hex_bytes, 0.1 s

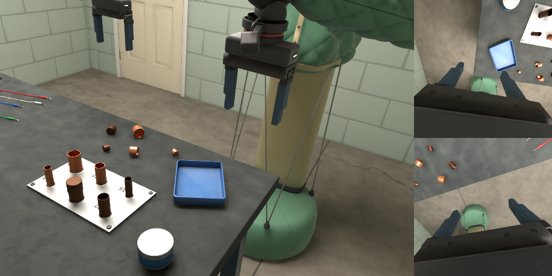R -252 251 968, 0 100 0, -83 0 56, 110. L 97 237 529, 1 100 0, -83 0 56, 83. Camera 469, 3 49 87, 100 -7 0

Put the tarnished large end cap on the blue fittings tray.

8057FA7FA80080080000089C8DE8547F98048004CD
